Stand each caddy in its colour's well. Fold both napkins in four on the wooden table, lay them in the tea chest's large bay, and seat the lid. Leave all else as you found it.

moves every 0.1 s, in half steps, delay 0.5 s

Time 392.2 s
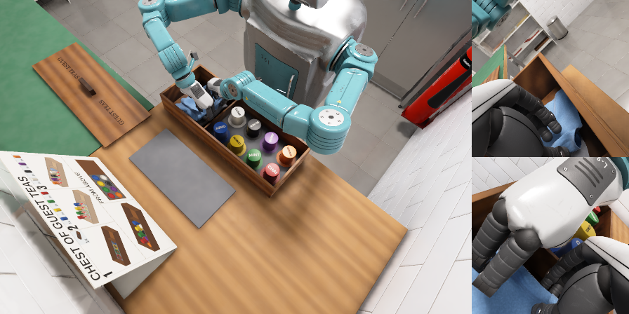C565 R476699390496600503574505433018t515531624i521563626m504564625e431660468 L489699403496600504574505433018t515470624i521437625m504437625e558637336

R491440504500506500500 L520436487500490500500t500501500i500499500m500499500
R489456505500510500500t500498500i500502500m500502500 L527450477500484500500t500501500i500499500m500499500
R483470510500514500500e495478519 L539462465500476500500m500499500
R479480516500518500500t500498500i500502500m500502500 L551466456500472500500t500501500i500499500m500499500
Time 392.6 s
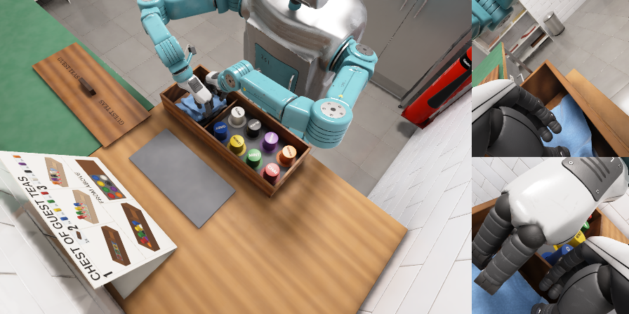C565 R475690390499600500574501432018t515531624i521563626m504564625e431656469 L488689404500600500574500433019t515470624i521436625m504436625e558628338

R477486521500524500500 L558472448501468497500m500499500e584472487
R473488523500528500500t500498500i500502500m500502500 L560478443501466497500t500502500i500499500m500498500
R470490526500528500500 L559482446500466500500i500499500m500499500
R470492526502528499500t501498500i500502500m500502500 L555486447500468500500t500502500i500498500m500499500
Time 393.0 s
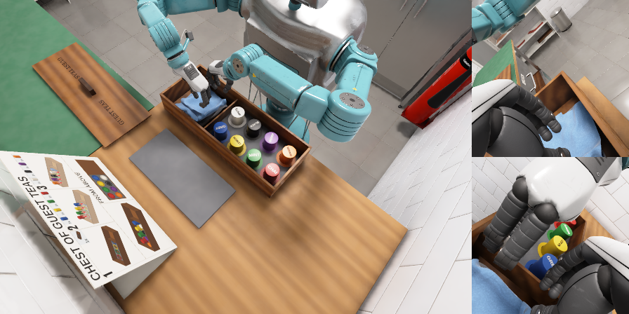C565 R473679391499600500570500428021t515529624i521565626m504565625e430651471 L493676400499600500580500441021t515471624i521435625m504435625e568622336

R471494524500528500500 L553490446499470498500m500499500
R475496522500526500500t500498500i500502500m500502500 L554492444499470498500t500501500m500498500
R477496523500524500500 L553490442499470498500t500501500i500499500e585508504
R480496524500524500500t500498500i500502500m500502500 L552492440499470498500t500501500i500499500
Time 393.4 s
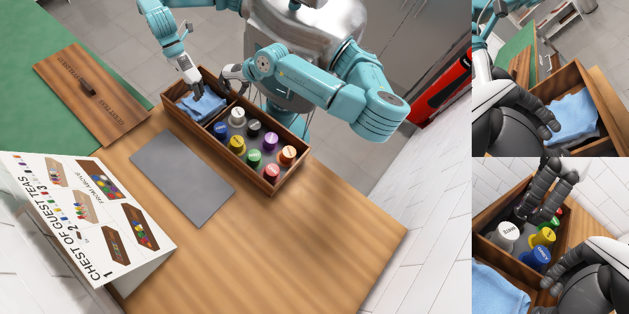C565 R468676396499600500556500417025t515527624i521567626m504567625e429649480 L506670389500600500592500462024t515472624i521434625m504434625e587618333

R481498526500524500500 L552492440499470498500t500501500
R482498528502524499500t500498500 L551494438500472500500t500501500i500499500m500499500
R483498527503524501500i500501500 L551496438500472500500
R484498529501524502500i500501500m500501500 L553496437499472498500
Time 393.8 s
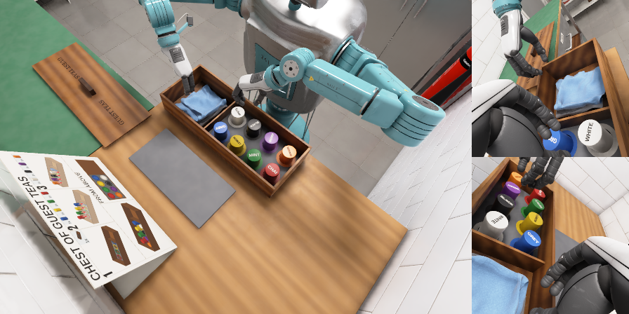C565 R462674401500600500538500407029t515525624i521569626m504569625e429648488 L517668377500600500599501484027t515474624i521432625m504432625e605620332

R484498529500526500500t500499500 L553496437499472498500
R483498527500526500500t500498500i500501500m500502500 L551498438499474498500
R484500524500524500500i500501500 L552500440497474499500
R484500524500524500500i500502500 L552500440497476499500
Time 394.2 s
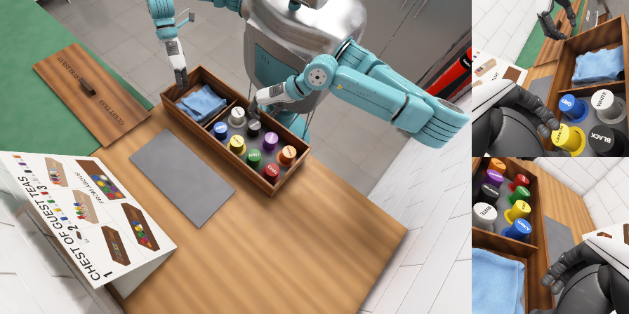C565 R458674407500600500521500402032t515523624i521570626m504571625e430647496 L528666364499600501600501505029t515475624i521431625m504431625e621627335

R484500524500524500500m500501500 L552500440500476500500
R484500522500524500500t500499500m500501500 L552500440500476500500
R485500520500524500500i500501500 L552500440499478498500
R486500522502524499500t500498500i500501500m500501500 L552500440499478498500
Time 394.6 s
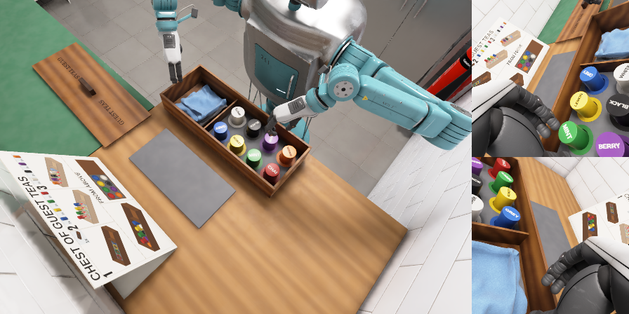C565 R455673413500600500502500400035t515522624i521572626m504572626e432647503 L540666351500600501597500525029t515475624i521431625m504431625e634635339

R486500522503524501500m500501500 L552500440500478500500
R487500519501524502500i500501500m500502500 L553500442500480500500
R488500516500522500500m500501500 L545500449499482498500
R489500514500518500500 L536500458499486498500
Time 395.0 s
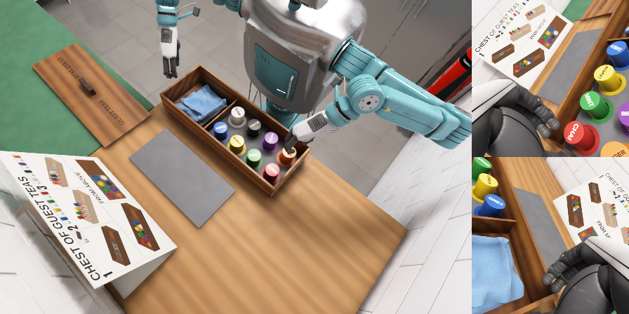C565 R451674418500600500484500401038t515521624i521573626m504573626e434646509 L551666338500600500591500542029t515475624i521431625m504431625e643643344

R491500510500512500500 L526500469498490501500
R496500506500508500500 L519500479498492501500
L510500489
L503500497
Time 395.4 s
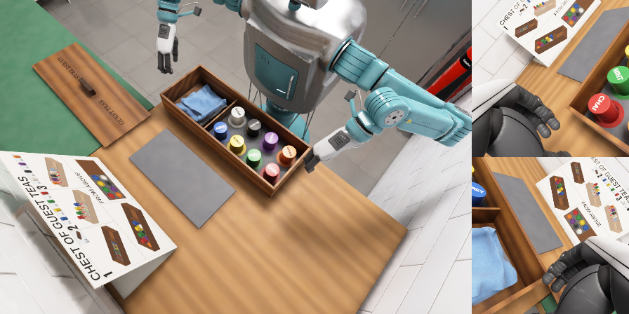C565 R448673422500600500467500406040t515519624i521574626m504575626e435646512 L562666325500600501583500555029t515475624i521431625m504431625e648648349

hold
hold
R487500501500502500500
R474500501500504500500
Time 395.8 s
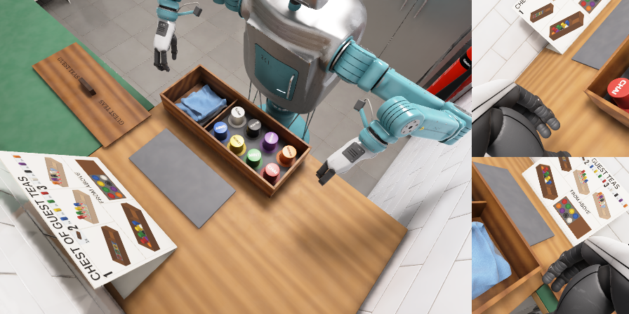C565 R447673424500600500459500409041t515519624i521575626m504575626e435646513 L568666319499600500579501561029t515475624i521431625m504431625e650650351

R456500500500506500500
R443502499500508500500
R429504498500510500500
R420504498500512500500
R416504498500512500500
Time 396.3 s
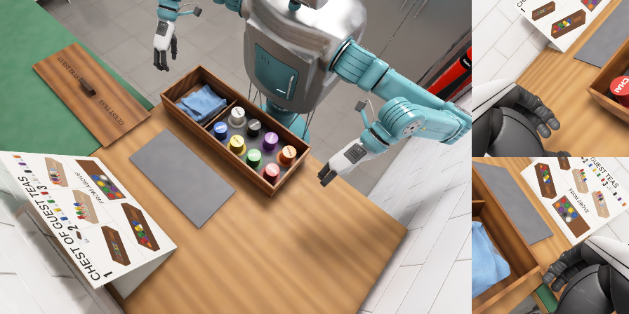C565 R445673424500600500458500409041t515519624i521575626m504575626e436646514 L568666319500600500579500561029t515475624i521431625m504431625e650650351

R416504498500510500500
R418506497498510501500
R419508499499510503500
R417508499501510502500
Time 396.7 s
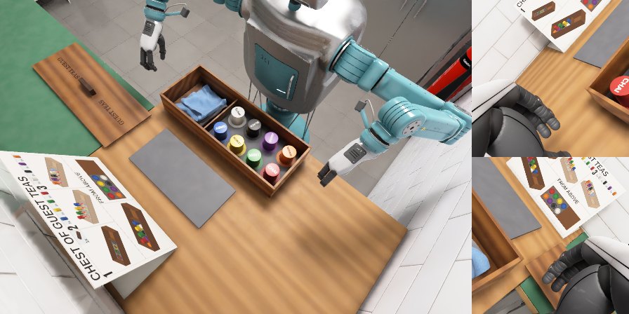C565 R432674424500600500452501412041t515519624i521575626m504575626e436647514 L568666319500600500579500561029t515475624i521431625m504431625e650650351

R416508498500510500500
R415510496500510500500
R413512497499508503500
R413516497499508503500e489498470
